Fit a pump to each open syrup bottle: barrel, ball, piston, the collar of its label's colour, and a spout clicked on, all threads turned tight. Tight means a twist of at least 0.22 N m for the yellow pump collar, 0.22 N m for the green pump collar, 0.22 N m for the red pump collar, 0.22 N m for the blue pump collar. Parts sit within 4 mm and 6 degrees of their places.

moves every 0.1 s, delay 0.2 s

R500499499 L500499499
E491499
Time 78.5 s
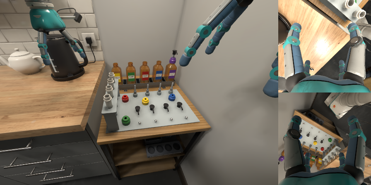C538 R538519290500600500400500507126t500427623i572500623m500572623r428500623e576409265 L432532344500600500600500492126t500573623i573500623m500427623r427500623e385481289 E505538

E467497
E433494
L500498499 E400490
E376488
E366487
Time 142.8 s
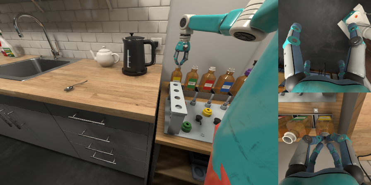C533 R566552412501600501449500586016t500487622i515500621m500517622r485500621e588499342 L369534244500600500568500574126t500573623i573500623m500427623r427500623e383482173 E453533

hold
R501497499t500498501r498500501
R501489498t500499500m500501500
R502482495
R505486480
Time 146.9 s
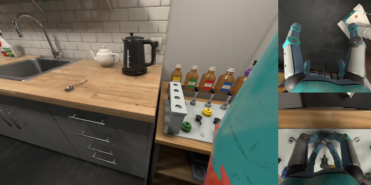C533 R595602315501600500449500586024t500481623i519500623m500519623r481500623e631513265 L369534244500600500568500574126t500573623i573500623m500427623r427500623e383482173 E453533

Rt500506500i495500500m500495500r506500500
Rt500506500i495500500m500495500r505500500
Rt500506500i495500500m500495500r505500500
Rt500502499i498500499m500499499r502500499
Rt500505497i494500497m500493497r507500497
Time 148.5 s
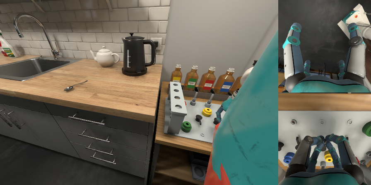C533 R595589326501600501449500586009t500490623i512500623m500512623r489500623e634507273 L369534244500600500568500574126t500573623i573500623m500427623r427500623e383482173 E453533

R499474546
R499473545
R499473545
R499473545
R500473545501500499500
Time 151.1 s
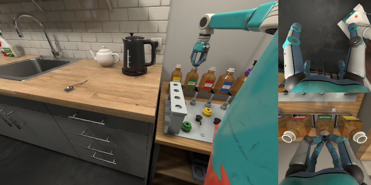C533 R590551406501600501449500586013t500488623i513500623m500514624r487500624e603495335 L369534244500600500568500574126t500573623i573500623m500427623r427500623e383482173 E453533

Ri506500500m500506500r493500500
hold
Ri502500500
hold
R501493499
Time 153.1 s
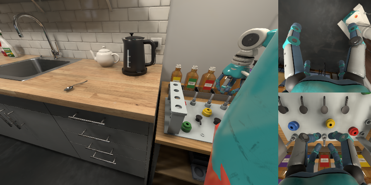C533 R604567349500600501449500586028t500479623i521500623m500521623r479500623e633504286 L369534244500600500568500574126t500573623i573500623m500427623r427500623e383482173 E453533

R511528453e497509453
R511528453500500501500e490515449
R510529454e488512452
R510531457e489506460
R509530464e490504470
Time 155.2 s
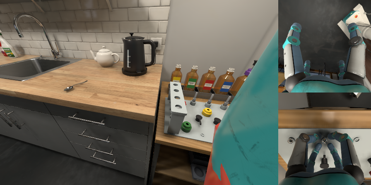C533 R616602310501600500449500586025t500481623i519500623m500519624r481500623e627514248 L369534244500600500568500574126t500573623i573500623m500427623r427500623e383482173 E453533

Rt500506500i495500500m500494500r506500500
Rt500506500i495500500m500494500r506500500
Rt500500499i495500500m500498499r502500499
Rt500503498i498500499m500496498r504500498
Rt500507496i493500496m500490495r509500495
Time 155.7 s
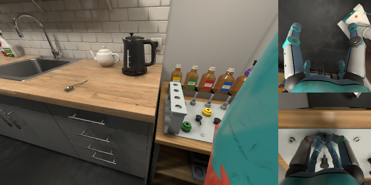C533 R616602310501600500449500586011t500488624i513500623m500512625r488500624e627514248 L369534244500600500568500574126t500573623i573500623m500427623r427500623e383482174 E453533

Rt500510495i490500494m500487493r513500493
R500497500
R500488500r512500494
R501478503t500509496
R501470518
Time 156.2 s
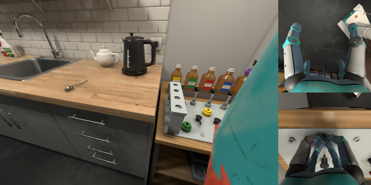C533 R616602310501600500449500586009t500489623i511500623m500511624r489500624e627514248 L369534244500600500568500574126t500573623i573500623m500427623r427500623e383482174 E453533

R501467534
R501469545
R501470548
R501471549
R501471549500500499500
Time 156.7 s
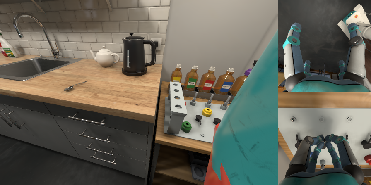C533 R616587323501600500449500586009t500489624i511500623m500511624r489500624e632510257 L369534244500600500568500574126t500573623i573500623m500427623r427500623e383482173 E453533

R501471549
R501471549
R501471549
R501471549
R501470549
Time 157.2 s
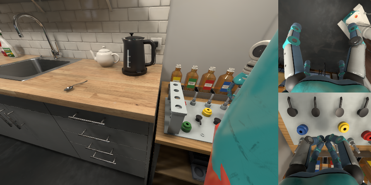C533 R616572349501600500449500586009t500489624i511500623m500511624r489500624e633507281 L369534244500600500568500574126t500573623i573500623m500427623r427500623e383482173 E453533

R501470549
R502471548501500499500
R502471549
R501471549
R501473548
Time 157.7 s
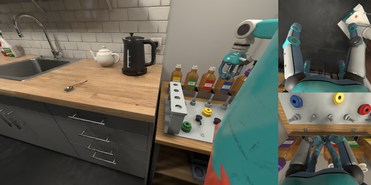C533 R617557376501600500449500586009t500489624i511500623m500511624r489500624e628500305 L369534244500600500568500574126t500573623i573500623m500427623r427500623e383482173 E453533

R501482541
R500494532
R497506518
R495513505
R497510499
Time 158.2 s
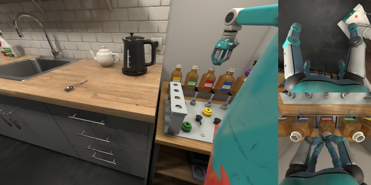C533 R616547399501600500449500586009t500489624i511500623m500511624r489500624e613493327 L369534244500600500568500574126t500573623i573500623m500427623r427500623e383482173 E453533

hold
hold
Rt500507497i493500496m500491496r509500496
Rt500502499i497500499m500497499r503500499
Rt500499500i501500500m500501500r499500500
Rt500498500i502500500m500502500r498500500
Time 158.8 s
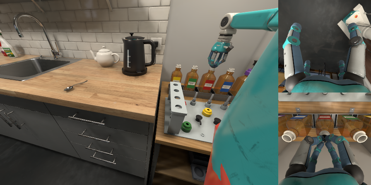C533 R615551401501600500449500586009t500489624i511500623m500511624r489500624e611495328 L369534244500600500568500574126t500573623i573500623m500427623r427500623e383482173 E453533

Rt500497499i503500499m500503499r497500499
Rt500496499i504500499m500504499r496500499
Rt500492499i508500500m500508499r492500499
Ri506500501m500507500
Rt500496500i505500501m500505500r495500500
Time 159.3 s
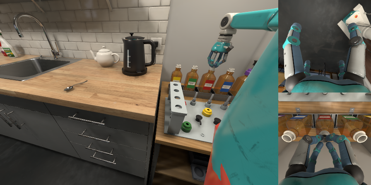C533 R615551401501600500449500586016t500485623i514500622m500514623r486500623e611495328 L369534244500600500568500574126t500573623i573500623m500427623r427500623e383482173 E453533

Rm500502500
R500498499
R501489497
R501482493
R505487475e522503476
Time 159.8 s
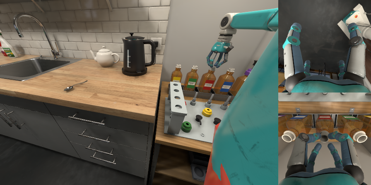C533 R615551401501600500449500586028t500479623i521500623m500521623r479500623e611495328 L369534244500600500568500574126t500573623i573500623m500427623r427500623e383482173 E453533

R508496456
R512503445499500501500
R511508445
R510514447
R510520449
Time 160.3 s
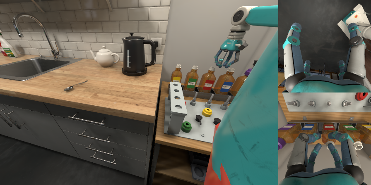C533 R618547385501600501449500586028t500479623i521500623m500521623r479500623e624497313 L369534244500600500568500574126t500573623i573500623m500427623r427500623e383482174 E453533

R510525451e511519452
R510528453500500501500e506520453
R509529454
R509529453
R509529453
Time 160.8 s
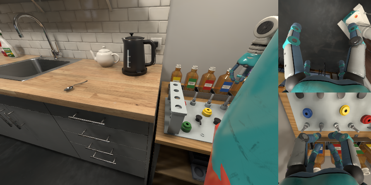C533 R624558357501600501449500586028t500479623i521500623m500521623r479500623e633505286 L369534244500600500568500574126t500573623i573500623m500427623r427500623e383482174 E453533

R509528454e496510456
R509528454500500501500e488518455
R509529454e483520455
R509529454e479521457
R509529454e477518459
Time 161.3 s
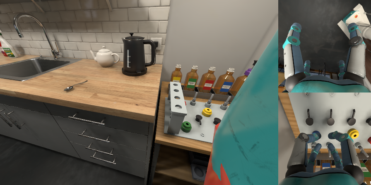C533 R629574332500600501449499586028t500479623i521500623m500521623r479500623e631512261 L369534244500600500568500574126t500573623i573500623m500427623r427500623e383482174 E453533

R509530457e473519464
R508531461e476514471
R505527473e484509483
R503521485
R501511495
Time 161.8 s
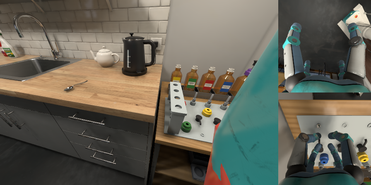C533 R634591308500600500449500586028t500479623i521500623m500521623r479500623e619522240 L369534244500600500568500574126t500573623i573500623m500427623r427500623e383482174 E453533

hold
hold
R504505500t500501500i499500500
R508511499t500504498i494500498m500494498r505500498
R506512499500500499500t500501500i499500500m500499500r502500500
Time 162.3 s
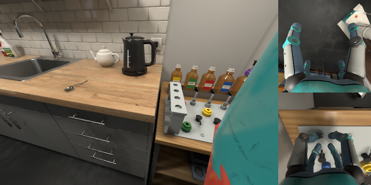C533 R634597304500600500449500586028t500479623i521500623m500521623r479500623e616523238 L369534244500600500568500574126t500573623i573500623m500427623r427500623e383482174 E453533

R503510500t500503499i495500498m500495498r504500498
R501506500t500499501i502500501m500501501r499500501
hold
hold
Rt500504500i496500500m500497500r503500500
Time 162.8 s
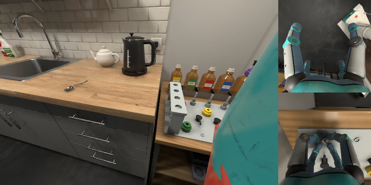C533 R637602304501600500449500586022t500482622i517500622m500517622r482500622e616525240 L369534244500600500568500574126t500573623i573500623m500427623r427500623e383482174 E453533

Rt500505500i495500500m500495500r504500500
Rt500505500i495500500r505500500
Rt500505500i495500500m500495500r504500500
Rt500505500i495500500m500495500r505500500
Rt500505500i494500500m500495500r505500500
Rt500500499i494500500m500499500r505500500
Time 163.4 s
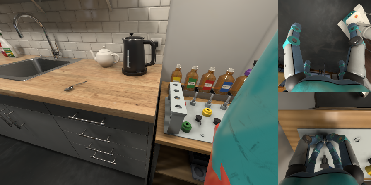C533 R637602304501600500449500586014t500487623i514500623m500514623r485500623e616525240 L369534244500600500568500574126t500573623i573500623m500427623r427500623e383482174 E453533

Rt500502499i497500498m500497498r502500499
Rt500506497i492500495m500491495r506500496
Rt500509496i489500493m500488494r510500494
R500498500t500508496
R500489500
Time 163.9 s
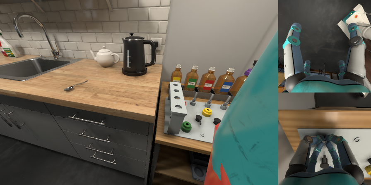C533 R637602304501600500449500586010t500489623i512500624m500512623r488500623e616525240 L369534244500600500568500574126t500573623i573500623m500427623r427500623e383482174 E453533

R501479503
R501472515
R502469529
R502470540
R503471545499500500500
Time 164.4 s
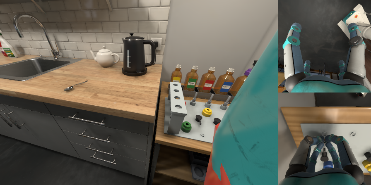C533 R637595307501600500449500586009t500489623i511500623m500512623r488500623e618522240 L369534244500600500568500574126t500573623i573500623m500427623r427500623e383482174 E453533

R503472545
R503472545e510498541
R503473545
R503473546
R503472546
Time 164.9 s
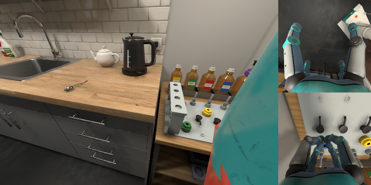C533 R638580330501600500449501586009t500489623i511500623m500512623r488500623e626520260 L369534244500600500568500574126t500573623i573500623m500427623r427500623e383482173 E453533

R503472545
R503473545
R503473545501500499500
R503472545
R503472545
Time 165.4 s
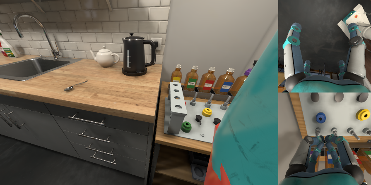C533 R639566355500600500449501586009t500489623i511500623m500512623r488500623e629514284 L369534244500600500568500574126t500573623i573500623m500427623r427500623e383482173 E453533

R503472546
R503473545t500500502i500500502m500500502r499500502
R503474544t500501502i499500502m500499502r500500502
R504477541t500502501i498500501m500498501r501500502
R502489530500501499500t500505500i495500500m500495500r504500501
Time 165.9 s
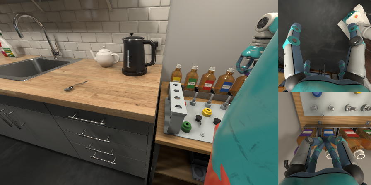C533 R640551380500600500449500586002t500493622i507500622m500508622r492500621e623503310 L369534244500600500568500574126t500573623i573500623m500427623r427500623e383482173 E453533

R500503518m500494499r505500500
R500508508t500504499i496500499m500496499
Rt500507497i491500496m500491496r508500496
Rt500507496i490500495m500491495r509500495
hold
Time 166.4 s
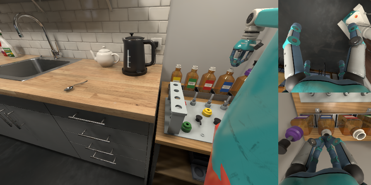C533 R640548394501600499449501586001t500493625i508500625m500507625r492500625e612494328 L369534244500600500568500574126t500573623i573500623m500427623r427500623e383482173 E453533

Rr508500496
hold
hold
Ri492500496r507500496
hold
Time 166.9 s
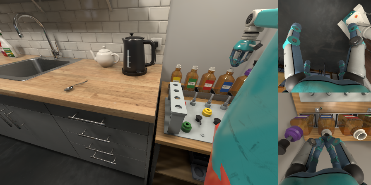C533 R640549394501600500449501586000t500494624i507500625m500507624r493500624e612494328 L369534244500600500568500574126t500573623i573500623m500427623r427500623e383482173 E453533

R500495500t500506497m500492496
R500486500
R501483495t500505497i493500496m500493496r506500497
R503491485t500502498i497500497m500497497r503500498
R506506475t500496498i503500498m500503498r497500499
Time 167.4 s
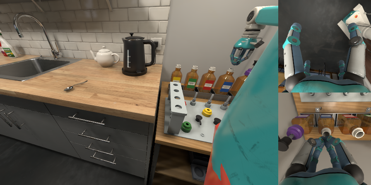C533 R640545394501600500449501586000t500494624i507500625m500507624r492500624e612493328 L369534244500600500568500574126t500573623i573500623m500427623r427500623e383482173 E453533

R508521468500500501500t500494499i505500499m500505499r495500499
R508531464t500494499i506500499m500506499r495500499
R507535464500499501500t500495500i506500500m500505500r495500500
R507535465t500495500i506500500m500506500r494500500
R508535465
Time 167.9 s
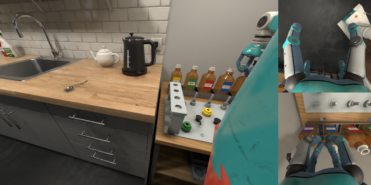C533 R644553379501600500449500586010t500488623i512500623m500511623r488500623e623501312 L369534244500600500568500574126t500573623i573500623m500427623r427500623e383482173 E453533

R508535467500500501500t500495500i505500500m500505500r495500500
R507536469t500497500i503500500
R505533476
R503525485
R502515494
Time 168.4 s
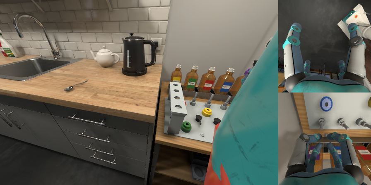C533 R648573361500600500449500586023t500482623i518500623m500518623r482500623e627513294 L369534244500600500568500574126t500573623i573500623m500427623r427500623e383482174 E453533

R501507498
hold
hold
hold
R502506500t500501499i498500499m500498499r502500499
R504513500t500505498i493500497m500493497r507500497
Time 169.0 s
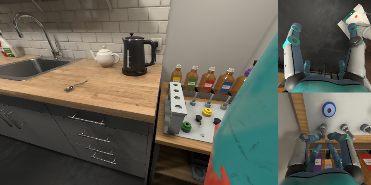C533 R649579359500600500449500586023t500481623i518500623m500518623r481500623e626516291 L369534244500600500568500574126t500573623i573500623m500427623r427500623e383482174 E453533

R503516500t500501500i498500500m500499500r502500500
R502513500t500503499i495500498m500495498r505500498
R501507499t500505498i492500497m500492497r508500497
R500502499t500499501i500500501m500501501r499500501
Rt500501500i498500500m500498500r502500500
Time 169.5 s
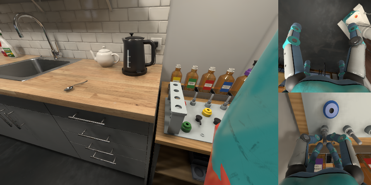C533 R650585359499600500449500586018t500484622i515500622m500515622r485500622e624518293 L369534244500600500568500574126t500573623i573500623m500427623r427500623e383482173 E453533

Rt500497502i503500502m500504502r497500502
Rt500503499i496500499m500496499r504500499
Rt500501501i500500502m500501502r499500502
Rt500503501i498500502m500499502r502500502
Ri498500502m500499502r502500502
Rt500504500i496500500m500496500r504500500
Rt500505500i494500500m500495500r506500500
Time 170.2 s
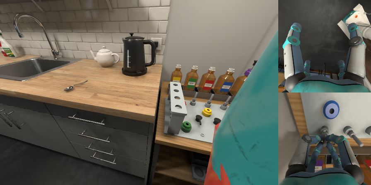C533 R649586359500600500449500586012t500487623i511500623m500512623r488500623e624518293 L369534244500600500568500574126t500573623i573500623m500427623r427500623e383482173 E453533

Rt500505500i499500499m500495500r501500499
Rt500501500i497500499m500498499r503500499
Rt500503497i491500495m500492495r509500495
Rt500507495i486500492m500488492r514500492
Rm500488493
R500497500
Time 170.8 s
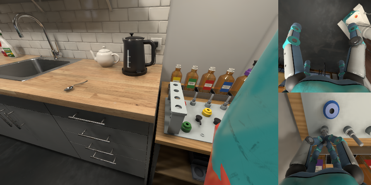C533 R650586359500600500449500586007t500490623i510500624m500510624r490500624e624518293 L369534244500600500568500574126t500573623i573500623m500427623r427500623e383482173 E453533

R500489500
R500479501
R497467505
R492458511
R486457519
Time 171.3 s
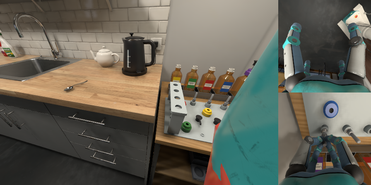C533 R650582359500600500449500586005t500491623i509500623m500509623r491500623e625517292 L369534244500600500568500574126t500573623i573500623m500427623r427500623e383482173 E453533

R482460525
R480461529
R480461529
R480461528
R480461528
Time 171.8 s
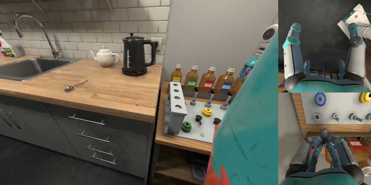C533 R642560370500600500449500586005t500491623i509500623m500509623r491500623e627509300 L369534244500600500568500574126t500573623i573500623m500427623r427500623e383482173 E453533

R481462529
R481462529
R479463530
R478467532
R477476535501501499500
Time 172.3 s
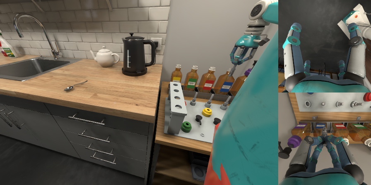C533 R631540386499600500449500586005t500491623i509500623m500509623r491500623e622498315 L369534244500600500568500574126t500573623i573500623m500427623r427500623e383482173 E453533

R477485535
R482495528
R489501518
R495502508
hold
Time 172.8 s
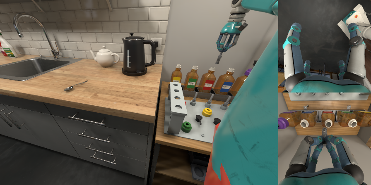C533 R619530403500600500449500586005t500491623i509500623m500509623r491500623e608488333 L369534244500600500568500574126t500573623i573500623m500427623r427500623e383482173 E453533

hold
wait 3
R501499499
R501500499
hold
hold
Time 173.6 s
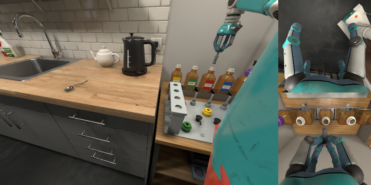C533 R617531405500600500449500586005t500491623i509500623m500509623r491500623e606488335 L369534244500600500568500574126t500573623i573500623m500427623r427500623e383482173 E453533

hold
R497501493
R493504487
R494507486
R496508490
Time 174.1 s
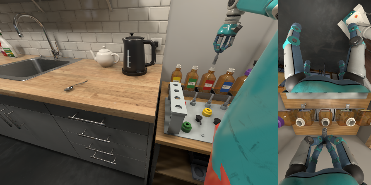C533 R616532403500600500449500586005t500491623i509500623m500509623r491500623e607489333 L369534244500600500568500574126t500573623i573500623m500427623r427500623e383482173 E453533

R498508495
R499507499
hold
hold
hold
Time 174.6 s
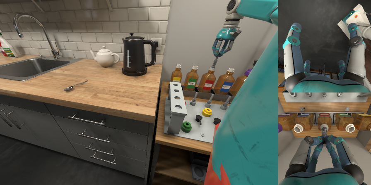C533 R615536400500600500449500586005t500491623i509500623m500509623r491500623e611494329 L369534244500600500568500574126t500573623i573500623m500427623r427500623e383482173 E453533

hold
hold
hold
R501498500
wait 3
R501505499
R501512499
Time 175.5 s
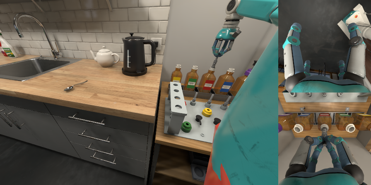C533 R615536400500600500449500586005t500491623i509500623m500509623r491500623e611494329 L369534244500600500568500574126t500573623i573500623m500427623r427500623e383482173 E453533

R501518499
R500519500
R500517500
R500512500t500505497i490499495m500492496r509499495
R500506499t500502499i497500499m500497499r503500499
